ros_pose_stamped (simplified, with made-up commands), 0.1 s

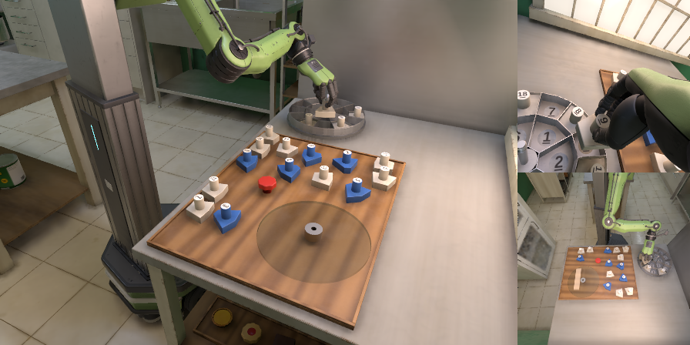R 378 -485 118, 19 -10 -98, -14 -99 7, 15, tips 15 31 124, 23 62 125, 6 61 125, -10 43 56. Base. Camera -527 -1091 568, 59 59 -56, 70 -71 -1
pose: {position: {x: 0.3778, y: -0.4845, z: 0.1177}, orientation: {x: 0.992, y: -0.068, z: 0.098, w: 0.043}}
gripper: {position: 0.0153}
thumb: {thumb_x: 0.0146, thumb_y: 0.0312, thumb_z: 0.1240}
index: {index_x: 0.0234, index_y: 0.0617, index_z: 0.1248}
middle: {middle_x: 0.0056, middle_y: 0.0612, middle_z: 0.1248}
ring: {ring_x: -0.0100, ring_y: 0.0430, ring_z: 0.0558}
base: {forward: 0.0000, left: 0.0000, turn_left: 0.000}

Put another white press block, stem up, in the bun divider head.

pose: {position: {x: 0.3734, y: -0.4875, z: 0.0955}, orientation: {x: 0.992, y: -0.073, z: 0.099, w: 0.034}}
gripper: {position: 0.0007}
thumb: {thumb_x: 0.0154, thumb_y: 0.0458, thumb_z: 0.1198}
index: {index_x: 0.0221, index_y: 0.0543, index_z: 0.1225}
middle: {middle_x: 0.0056, middle_y: 0.0542, middle_z: 0.1218}
ring: {ring_x: -0.0100, ring_y: 0.0430, ring_z: 0.0557}
